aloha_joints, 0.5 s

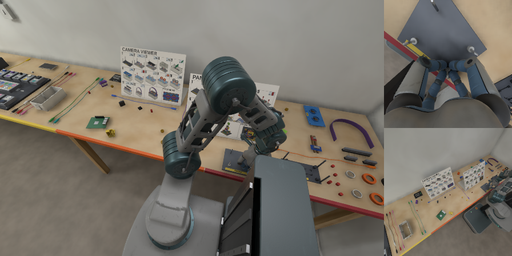R joints 87 66 18 128 0 35 27, -203 -303 27, 0 0 -100, -100 0 0, 15, tips 0 -17 156, 16 0 156, 0 17 156, -17 0 156. Torso joints 553. Base. Head -74 50. Camera -39 89 720, 17 -61 -77, -96 -27 0
[1.520, 1.151, 0.306, 2.235, 0.002, 0.604, 0.469, 0.09, 0.000, -0.017, 0.156, 0.016, 0.000, 0.156, 0.000, 0.017, 0.156, -0.017, 0.000, 0.156, 0.553, 0.000, 0.000, 0.000, -1.299, 0.878]

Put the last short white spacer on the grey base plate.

[1.517, 1.154, 0.247, 2.225, 0.002, 0.672, 0.469, 0.11, 0.000, -0.019, 0.157, 0.019, 0.000, 0.157, 0.000, 0.019, 0.157, -0.019, 0.000, 0.157, 0.553, 0.000, 0.000, 0.000, -1.298, 0.878]
